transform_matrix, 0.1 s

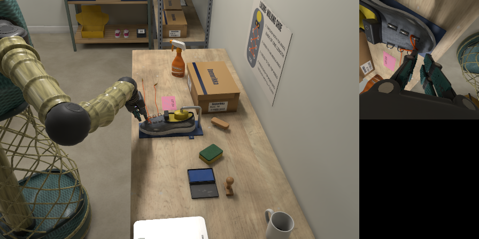R 484 -430 96, 39 16 -91, -84 45 -29, 18. Base. Camera -181 -1414 1032, 53 57 -63, 75 -66 4
matrix: -0.366 -0.844 0.393 0.484 -0.877 0.454 0.156 -0.430 -0.310 -0.287 -0.906 0.096; gripper: 0.018
base: 0.000 0.000 0.000

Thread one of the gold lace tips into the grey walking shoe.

matrix: -0.366 -0.844 0.392 0.483 -0.877 0.453 0.156 -0.429 -0.309 -0.287 -0.907 0.114
